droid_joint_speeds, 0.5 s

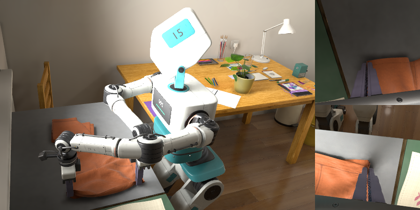R joints 93 -18 -93 84 -87 87 -76, 300 171 796, 0 0 -100, 5 100 0, 4. L joints 101 23 -108 62 108 -82 31, 589 174 819, 0 -5 -100, -8 -100 5, 3. Torso joints 234. Base. Camera 670 1104 1739, -36 -79 -49, -92 37 8

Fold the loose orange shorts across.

[-0.01, 0.10, 0.03, 0.14, -0.04, -0.08, 0.03, 0.97, 0.01, 0.07, 0.05, 0.01, 0.05, -0.02, -0.03, 0.97, 0.000, 0.000, 0.000, 0.000]
